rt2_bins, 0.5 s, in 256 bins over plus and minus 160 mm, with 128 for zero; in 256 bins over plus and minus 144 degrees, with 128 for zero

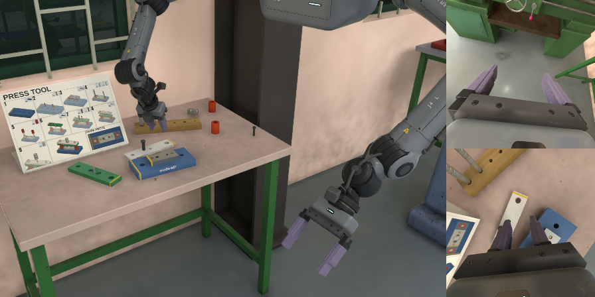R 248 -456 119, -41 -20 -89, -45 89 0, 39. L 528 377 194, 73 -13 -67, -18 -98 0, 94. Base. Camera 1185 748 854, -64 -60 -48, -69 73 1

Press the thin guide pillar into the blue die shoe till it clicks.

0 94 78 144 125 133 161 150 128 128 128 128 128 128 0 128 128 128
